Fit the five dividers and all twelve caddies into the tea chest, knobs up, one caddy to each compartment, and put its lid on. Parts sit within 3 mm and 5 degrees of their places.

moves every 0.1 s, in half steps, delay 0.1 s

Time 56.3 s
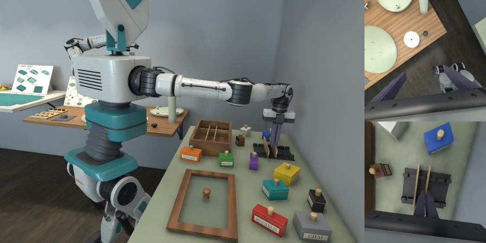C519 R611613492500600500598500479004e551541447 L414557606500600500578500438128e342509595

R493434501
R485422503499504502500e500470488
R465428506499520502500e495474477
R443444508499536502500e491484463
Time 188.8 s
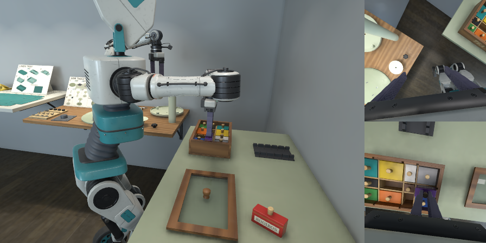C519 R534601493500600500479500402015e533530418 L463557598500600500546500411128e393509617

R498528499
R500528500
R500524500
R500520500500500500510
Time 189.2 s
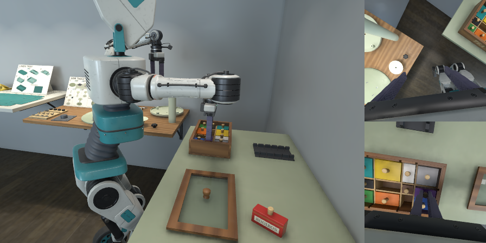C519 R534606493500600500479500402015e534533418 L463557598500600500546500411128e393509617

hold
R500504500
hold
R500500500
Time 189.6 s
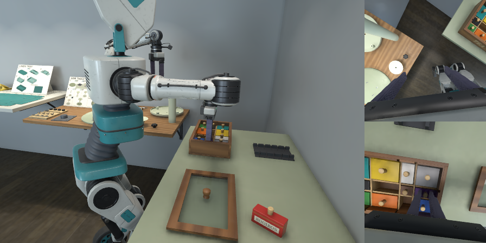C519 R534609493500600500479500402025e534534418 L463557598500600500546500411128e393509617

hold
hold
R500478500
R502454496500498500500
R507442474500494500500
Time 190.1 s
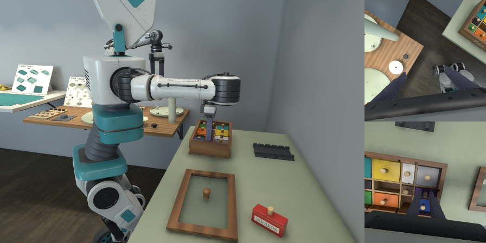C519 R534606493500600500479500402025e534534418 L463557598500600500546500411128e393509617

R514442446500488500517
R520460418500482500500e469484424
R524482399500476500500e458498411
R527496394500472500500e450508408
